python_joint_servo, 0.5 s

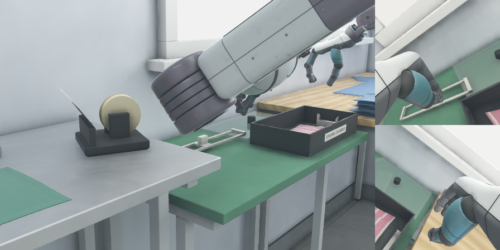R joints 15 40 24 118 50 -76 -4, 580 -508 156, 11 2 -99, 99 11 11, 41, tips 21 27 153, 30 89 155, 6 89 154. L joints 74 22 -78 117 7 -99 81, 624 -90 116, 19 2 -98, -98 -5 -19, 0, tips 21 -51 154, 25 -67 155, 9 -54 89. Torso joints 481. Base. Camera -52 900 375, 64 -72 -25, -75 -67 0
right.servo_j([0.267, 0.703, 0.427, 2.065, 0.875, -1.324, -0.067])
right.gripper.move(0.041)
right.move_thumb(0.021, 0.027, 0.153)
right.move_index(0.030, 0.089, 0.155)
right.move_middle(0.006, 0.089, 0.154)
left.servo_j([1.288, 0.380, -1.366, 2.037, 0.123, -1.720, 1.422])
left.gripper.move(0.000)
left.move_thumb(0.021, -0.051, 0.154)
left.move_index(0.025, -0.067, 0.155)
left.move_middle(0.009, -0.054, 0.089)
torso.move(0.481)
base.move(0.000, 0.000, 0.000)

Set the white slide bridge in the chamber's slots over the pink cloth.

right.move_thumb(0.022, 0.027, 0.153)
left.servo_j([1.285, 0.493, -1.351, 2.014, 0.142, -1.534, 1.384])
left.gripper.move(0.014)
left.move_thumb(0.021, -0.034, 0.153)
left.move_index(0.023, -0.081, 0.155)
left.move_middle(0.008, -0.055, 0.093)
